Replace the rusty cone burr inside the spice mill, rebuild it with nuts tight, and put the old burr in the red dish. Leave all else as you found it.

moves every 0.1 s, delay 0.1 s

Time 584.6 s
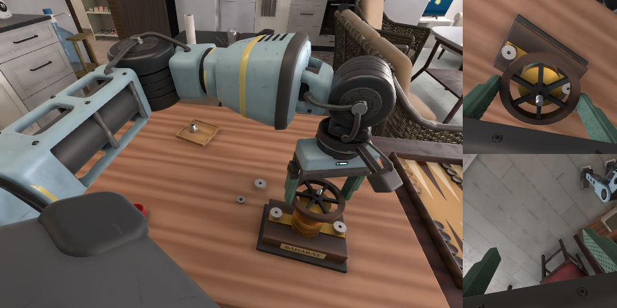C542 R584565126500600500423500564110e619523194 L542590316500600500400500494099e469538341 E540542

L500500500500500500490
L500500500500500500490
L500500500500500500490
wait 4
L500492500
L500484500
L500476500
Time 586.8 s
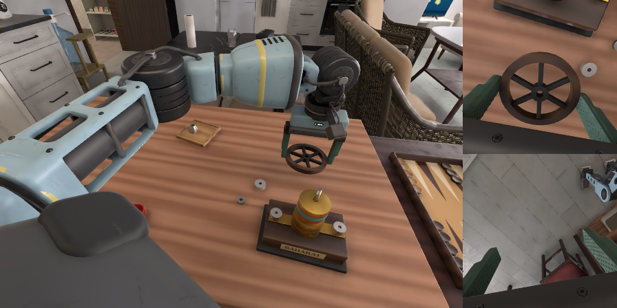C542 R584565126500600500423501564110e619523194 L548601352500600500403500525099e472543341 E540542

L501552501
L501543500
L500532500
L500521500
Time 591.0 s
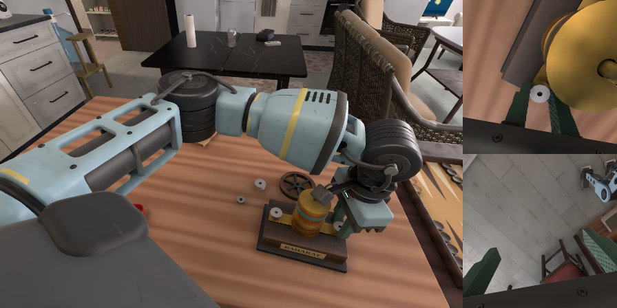C542 R584565126500600500423500564110e619523194 L558610312500600500498500600025e484549335 E540542

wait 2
L500500500500478500500
L500500500499456500500
L500500500499448500500
L500500500499447499500
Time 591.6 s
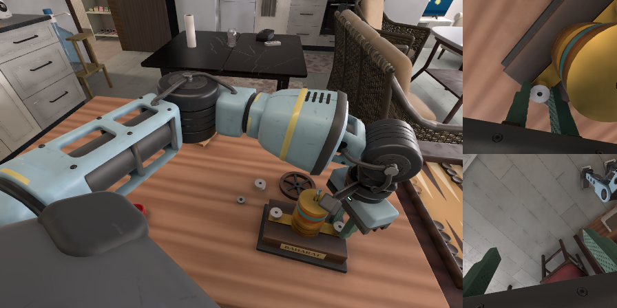C542 R584565126500600500423500564110e619523194 L558610312500600500467500594024e484550335 E540542

L500500500499447499500
L500500500499447499500e499498501
L500500500499447499500
L500500500499447499500
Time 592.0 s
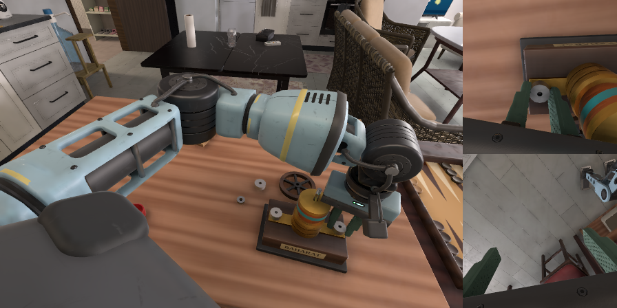C542 R584565126500600500423500564110e619523194 L558610312500600500410500543024e484550335 E540542

L500500500499447499500
L500500500500447499500
L500500501500447499500
L500499501500447499500
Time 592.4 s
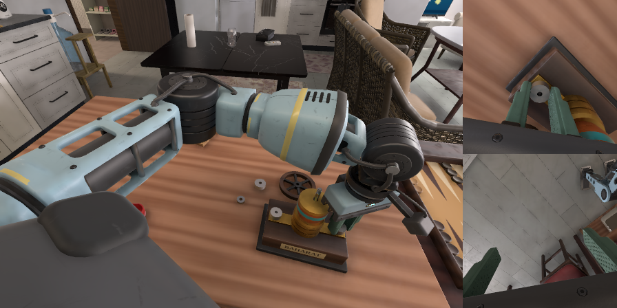C542 R584565126500600500423500564110e619523194 L558610311500600500406500466024e484550335 E540542

L500499500500447499500
L499499500500447500500e500498500
L499499500500447500500
L499499500500446500500
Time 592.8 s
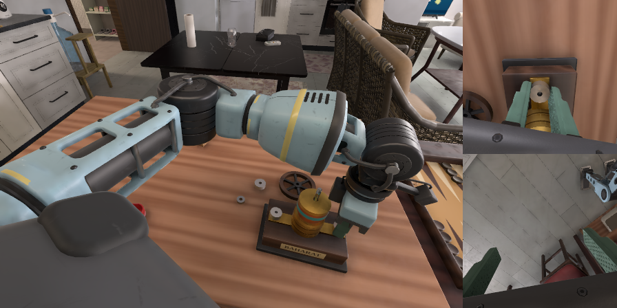C542 R584565126500600500423500564110e619523194 L558610311500600500458500409024e484551335 E540542

L499499500500447500500
L499499500499447499500
L499499500499447499500
L499499500499447500500
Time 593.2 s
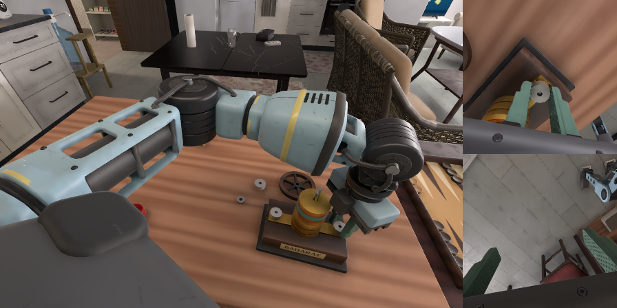C542 R584565126500600500423500564110e619523194 L558610312500600500535500406024e484551335 E540542

L499499500499447500500e500499500
L499499500499447500500
L499499500499447500500
L500499500499447500500
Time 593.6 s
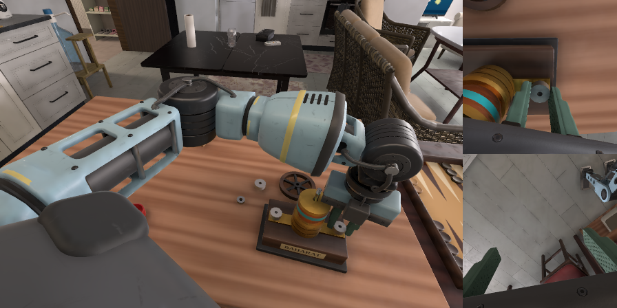C542 R584565126500600500423500564110e619523194 L558610312500600500591500459024e484552335 E540542

L500499500499447499500
L500499500500446499500
L500499500500446500500e500500500
L500499500500451500500
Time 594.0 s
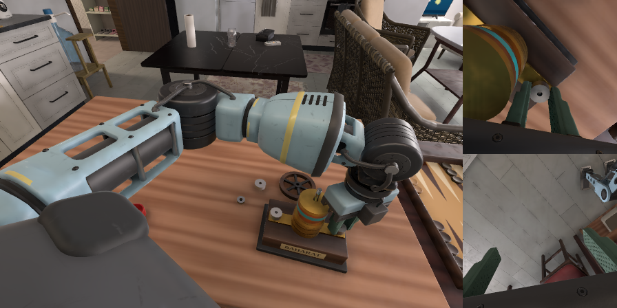C542 R584565126500600500423500564110e619523194 L558610312500600500593500537024e484553335 E540542

L500499500500469500500
hold
hold
hold
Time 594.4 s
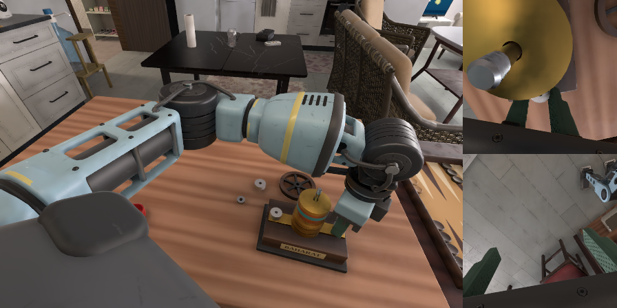C542 R584565126500600500423500564110e619523194 L558610312500600500566500575024e484553335 E540542

hold
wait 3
L500498500500522500510
L500498500500545500506
L500499500500553500500
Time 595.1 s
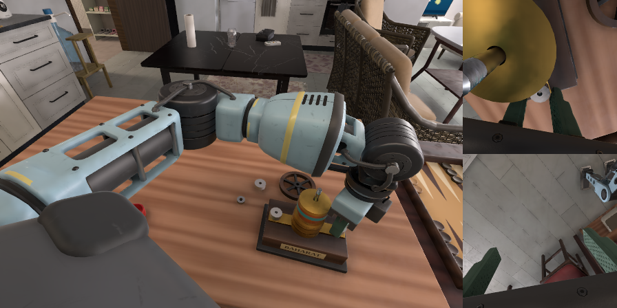C542 R584565126500600500423500564110e619523194 L558610312500600500581500559034e484553335 E540542

L500501500500554500500
L500500500501554500500
L500500500501554500500e501495500
L500500500500554500500
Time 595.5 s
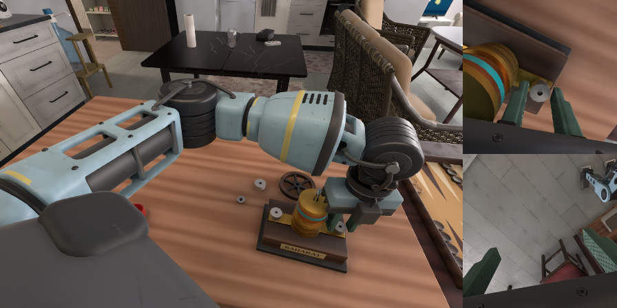C542 R584565126500600500423500564110e619523194 L558610312500600500598500483030e484553335 E540542

L500500500500554500500
L499500500500554500500
L500500500500554500500
L500500500501554500500
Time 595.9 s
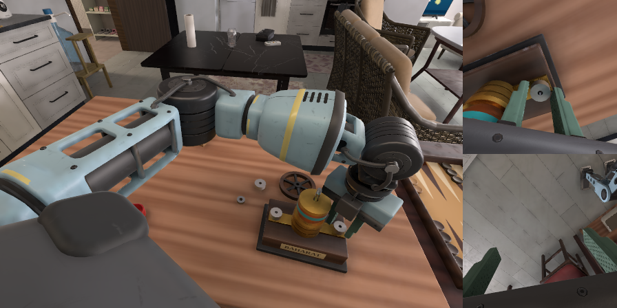C542 R584565126500600500423500564110e619523194 L558609312500600500555500417030e484551335 E540542

L500500500501554500500
L500500500500554500500
L500500500500554500500
L500500500500554500500
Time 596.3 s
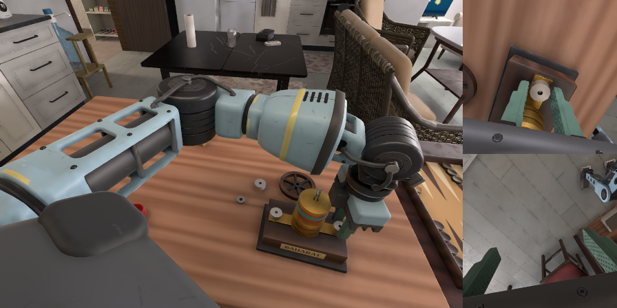C542 R584565126500600500423500564110e619523194 L558609312500600500478500402030e484551335 E540542

L500500500501554500500e501495500
L500500500501554500500
L500500500500554500500
L500500500500554500500
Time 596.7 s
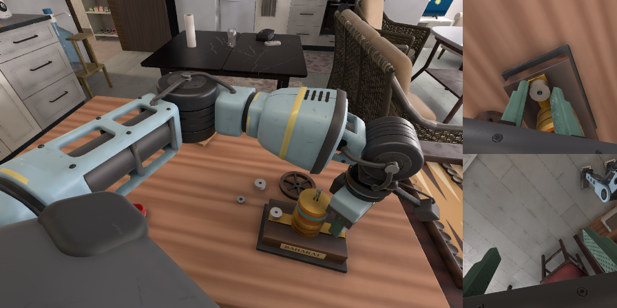C542 R584565126500600500423500564110e619523194 L558609312500600500414500449030e484550335 E540542

L500500500501554500500
L500500500501554500500
L500500500500554501500
L500500500500554501500
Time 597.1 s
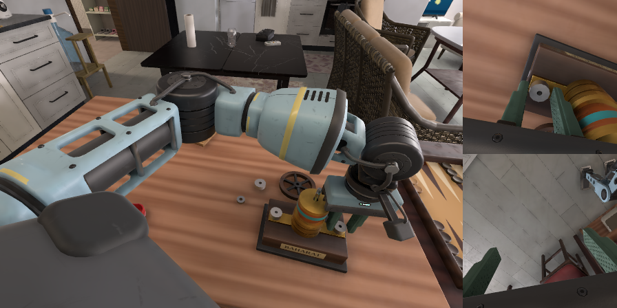C542 R584565126500600500423500564110e619523194 L558609312500600500404500526030e484550335 E540542

L500500500500554500500
L500500500500554500500
L500500500501554500500e500496500
L500500500501554500500
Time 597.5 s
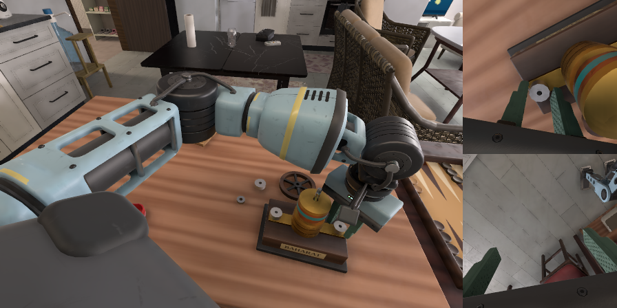C542 R584565126500600500423500564110e619523194 L558609312500600500452500588030e484550335 E540542

L500500500500547500470
L500500500500510500500
L500500500500469500500
L500500500499449500500
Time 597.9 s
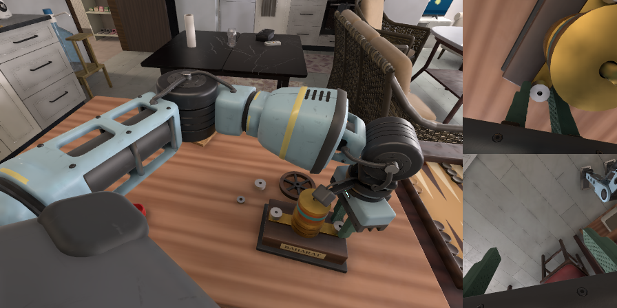C542 R584565126500600500423500564110e619523194 L558610312500600500487500599025e484549335 E540542

L500500500499446500500
L500500500499446500500
L500500500499446500500e500498500
L500500500499446499500
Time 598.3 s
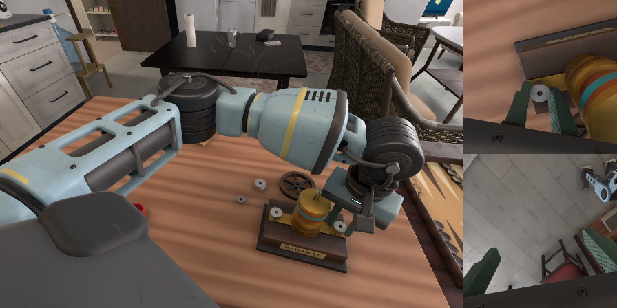C542 R584565126500600500423500564110e619523194 L558609312500600500419500559025e484550335 E540542

L500500500500446499500
L500500500500446499500
L500500500499446499500
L500500501499446499500
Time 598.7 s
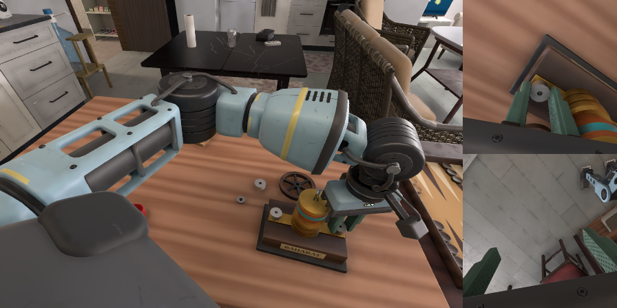C542 R584565126500600500423500564110e619523194 L558610312499600500401500483025e484550335 E540542

L500500501500446499500
L500500501500445500500e498498501
L499500500500445500500
L499500500500446500500
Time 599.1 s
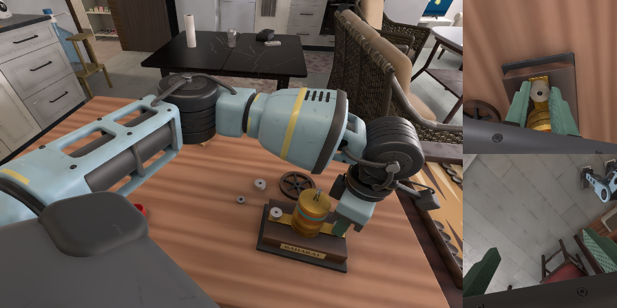C542 R584565126500600500423500564110e619523194 L558609312500600500445500417025e484550335 E540542

L499500500500446500500
L499500500500446500500
L499500500500446500500
L499500500500446500500
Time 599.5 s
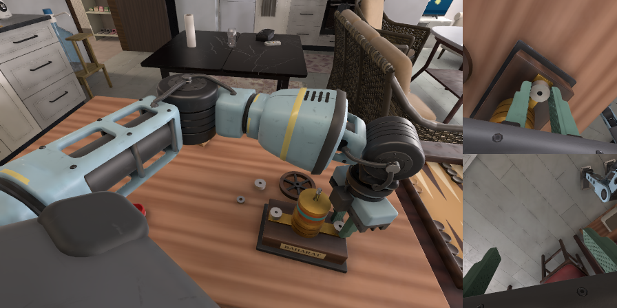C542 R584565126500600500423500564110e619523194 L558609312500600500522500402025e484551335 E540542

L499500500499446500500
L499500500499446500500e500499500
L499500500499446499500
L499500500499446499500
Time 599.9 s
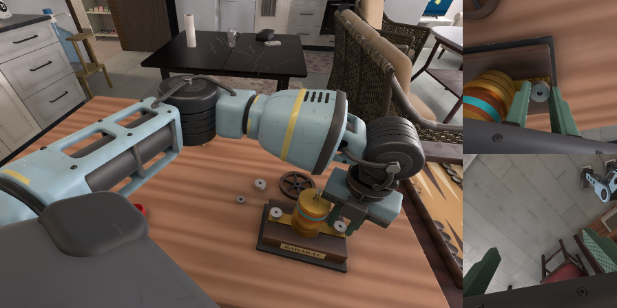C542 R584565126500600500423500564110e619523194 L558609312500600500586500448025e484551335 E540542

L500500500499446500500
L500500500499446500500
L500499500500446500500
L500499500500445500500
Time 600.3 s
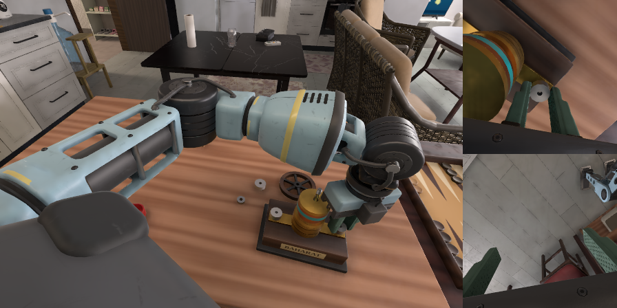C542 R584565126500600500423500564110e619523194 L558609312500600500597500526025e484552335 E540542

L500499500500449499500
L500499500500468499500
hold
hold
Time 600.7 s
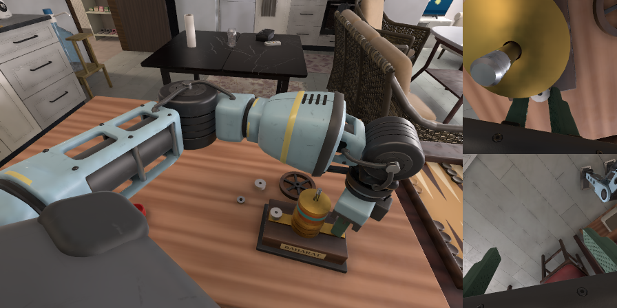C542 R584565126500600500423500564110e619523194 L558609312500600500566500575025e484553335 E540542

L500500500500500500500
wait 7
L500501500500523500510e498496501
L500501500500545500505
L500501500500553500500
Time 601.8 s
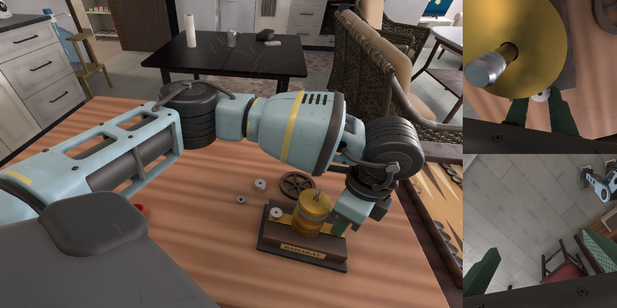C542 R584565126500600500423500564110e619523194 L558609312500600500575500566025e484553335 E540542

L500499500500554500500
L500499500501554500500
L500500500501554500500
L500501500500554500500
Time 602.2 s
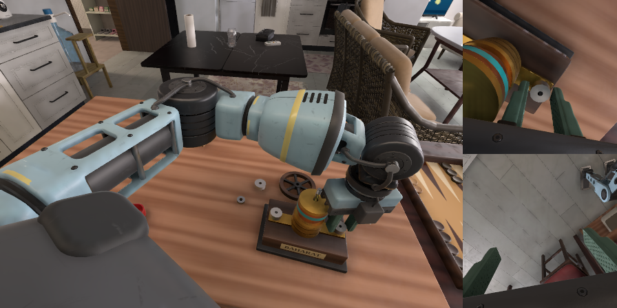C542 R584565126500600500423500564110e619523194 L558610312500600500600500493030e484552335 E540542

L500500500500554500500
L500500500500554500500
L500500500500554500500
L500500500500554500500e501495500
